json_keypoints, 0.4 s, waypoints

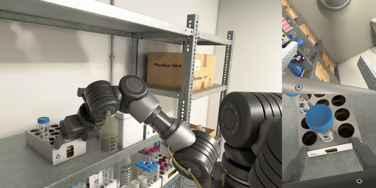R 634 -386 64, 48 -49 -73, -71 -70 0, 80. L 316 -18 44, 0 0 -100, 0 100 0, 110. Camera 494 218 326, -11 -98 -18, -99 10 4
{"right": {"points": [576.7, -327.2, 151.5, 669.7, -350.8, 63.7, 598.4, -420.9, 64.0]}, "left": {"points": [315.9, -18.3, 163.7, 316.1, 46.7, 43.7, 316.1, -83.3, 43.7]}}

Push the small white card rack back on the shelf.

{"right": {"points": [600.9, -362.0, 146.4, 696.5, -386.1, 61.7, 626.0, -457.1, 61.4]}, "left": {"points": [316.1, -18.2, 163.7, 316.1, 46.8, 43.7, 316.2, -83.2, 43.7]}}
